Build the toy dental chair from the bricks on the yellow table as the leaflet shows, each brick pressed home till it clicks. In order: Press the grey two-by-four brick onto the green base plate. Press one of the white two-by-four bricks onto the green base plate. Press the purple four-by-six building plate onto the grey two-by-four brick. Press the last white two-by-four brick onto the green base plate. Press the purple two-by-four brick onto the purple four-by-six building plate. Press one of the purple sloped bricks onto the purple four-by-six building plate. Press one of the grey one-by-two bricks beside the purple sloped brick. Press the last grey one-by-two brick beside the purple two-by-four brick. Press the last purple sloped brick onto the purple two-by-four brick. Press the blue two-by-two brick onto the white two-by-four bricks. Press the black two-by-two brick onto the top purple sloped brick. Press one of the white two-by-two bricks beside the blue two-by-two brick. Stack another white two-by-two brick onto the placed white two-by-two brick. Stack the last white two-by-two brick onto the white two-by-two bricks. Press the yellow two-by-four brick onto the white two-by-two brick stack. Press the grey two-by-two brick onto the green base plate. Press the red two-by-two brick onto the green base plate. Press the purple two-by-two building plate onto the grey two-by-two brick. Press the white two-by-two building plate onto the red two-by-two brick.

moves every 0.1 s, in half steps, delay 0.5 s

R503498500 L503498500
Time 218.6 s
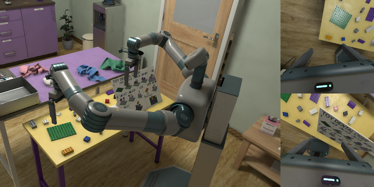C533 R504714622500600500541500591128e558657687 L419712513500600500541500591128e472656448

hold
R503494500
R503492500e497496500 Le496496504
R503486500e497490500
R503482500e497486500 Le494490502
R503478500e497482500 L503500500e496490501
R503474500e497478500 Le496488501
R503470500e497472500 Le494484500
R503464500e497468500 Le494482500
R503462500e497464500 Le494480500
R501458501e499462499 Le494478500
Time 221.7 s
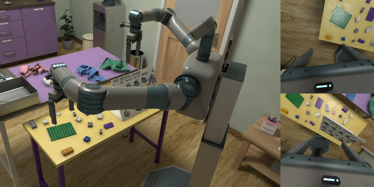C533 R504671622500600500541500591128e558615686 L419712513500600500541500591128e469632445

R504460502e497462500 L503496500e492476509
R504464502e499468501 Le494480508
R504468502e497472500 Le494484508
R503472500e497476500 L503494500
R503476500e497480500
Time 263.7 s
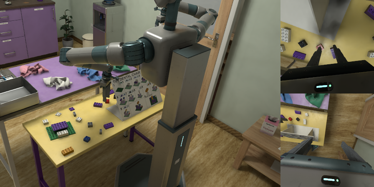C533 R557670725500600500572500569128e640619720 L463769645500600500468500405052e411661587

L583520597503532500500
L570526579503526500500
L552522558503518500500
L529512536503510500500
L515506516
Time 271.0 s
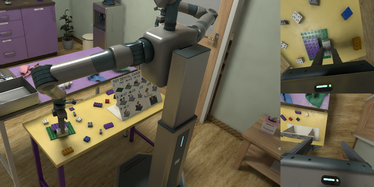C533 R557670724500600500572500569128e640619720 L403772551500600499550500413031e409643493

L501500499
L503502500
L503502503
L501500504
L497500500
L496500493
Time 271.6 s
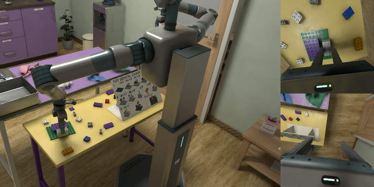C533 R557670724500600500572500569128e640619720 L402773552500600500550500413031e409644494

L502498493503498500500
L510498496
L507498502
L500502506500500500500e492498515
L496508504
L499518501
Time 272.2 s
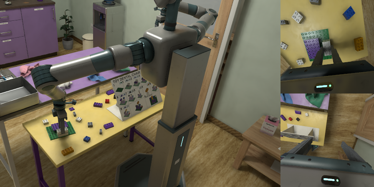C533 R557670725500600500572500569128e640619720 L402774553500600499550499413031e409645494

L500526497
L500534497
L500532497
L500528497
L500516497
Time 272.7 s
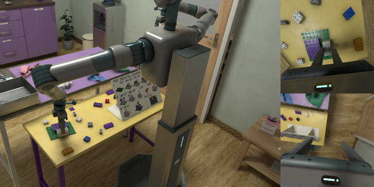C533 R557669724500600500572500569128e640619720 L403774553500600500551500414031e408644495

L500504497
L500502497
hold
hold
hold
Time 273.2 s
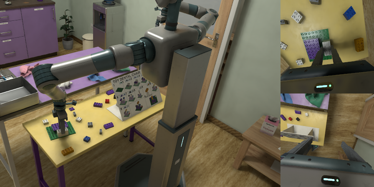C533 R558670725500600500572500569128e640619720 L403775553500600500551500414031e408645496

hold
hold
L501502499500500500510
hold
hold
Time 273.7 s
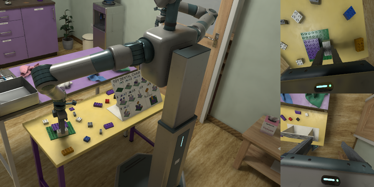C533 R557670725500600500572500569128e640619720 L402775553500600500551500414031e408645495

hold
L501490499
L501478499
L504462504500502500500
L508448512500504500500
L519446534500508500512
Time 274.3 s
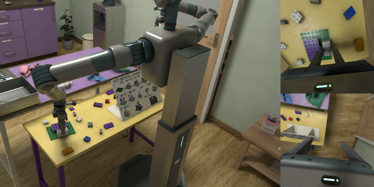C533 R557669724500600500572500569128e640619720 L402775553500600500551500414041e408645495

L533456564500514500500
L548474594500520500500
L557488612500524500500e460520594
L562498621500526500500e458524612
L565506624500526500500e461530625
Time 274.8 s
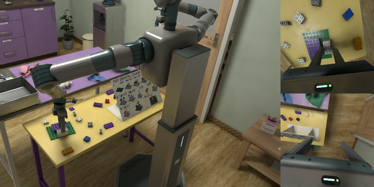C533 R557669724500600500572500569128e640619720 L403770553500600500550500413041e409643493

L568510624501526499500e468534630
L568512624501526499500
L566512623500526500500
L565512624500526500500
L566512626500528500500
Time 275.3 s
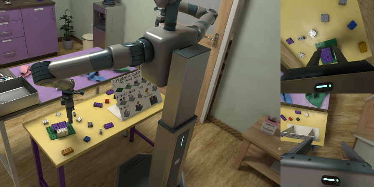C533 R557670725500600500572500569128e640619720 L412764572500600500537500407053e404645505

L563512626501528499500
L565512624503528500500e514526643
L564514623501526501500
L562520618501524501500
L557526610500524500500
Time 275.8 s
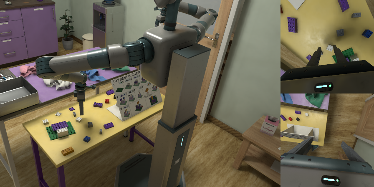C533 R557670725500600500572500569128e640619720 L426767598500600500519500402053e399652534

L548528591501520499500
L536522564501514499500
L522514540503508500500
hold
hold
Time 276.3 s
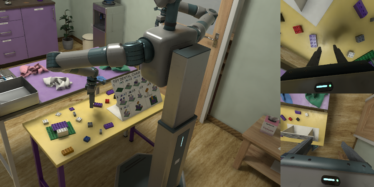C533 R557670725500600500572500569128e640619720 L439770625500600500499500400053e402658563

hold
hold
hold
hold
hold
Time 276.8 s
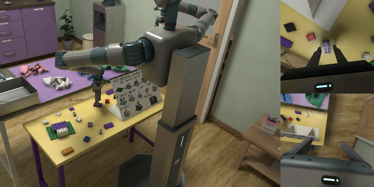C533 R557670725500600500572500569128e640619720 L447775639500600500489500401053e408663577

L499498496
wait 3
L499512499
L496526498
L496532498
L499530499
L500518497500500500500
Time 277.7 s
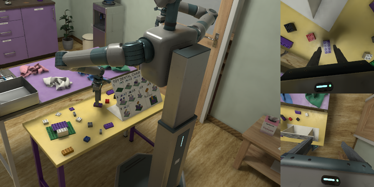C533 R557670725500600500572500569128e640619720 L447775639500600500489500401053e407663577

hold
L500502497
hold
hold
hold
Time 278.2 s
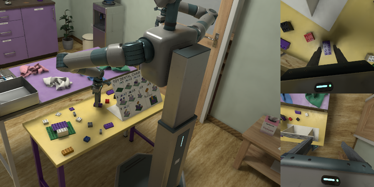C533 R557670725500600500572500569128e640619720 L446780639500600500489500401053e409666578

L501498499500500500460
L501498499500500500460
L500498497500500500462
hold
L499492496
L499478496500498500500
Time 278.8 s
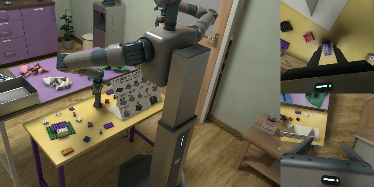C533 R557670725500600500572500569128e640619720 L446781639500600500489500401052e409667578

L491468484500486500500
L478464466500470500500e478478460
L461466441500448500500e471478432
L448468418500428500500e469482405
L439472401500412500500e470486382
L434472393500404500500e474486368
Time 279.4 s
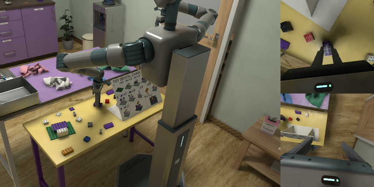C533 R557670725500600500572500569128e640619720 L446779639500600500490500401031e409666578

L431472390500400500500e481484367
L430472388500400500500e488480366
L430476388499400499500
L430478388499398499500
L430482388500398500500
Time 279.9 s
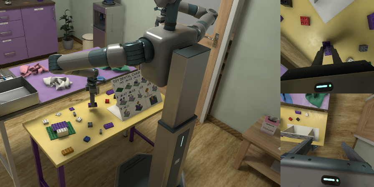C533 R557670725500600500572500569128e640619720 L436772624500600500535500406031e403662562

L430482388500398500500
L430490388500400500500
L431500390500400500500e520474402
L435512397499408501500
L443520412499418501500
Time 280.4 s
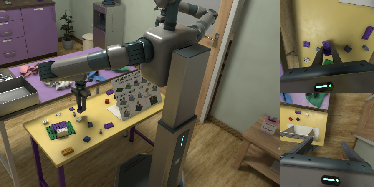C533 R557670725500600500572500569128e640619720 L421767601501600500589500455031e400658533

L456524429499436501500
L469520450500454500500
L482512468500472500500
hold
hold
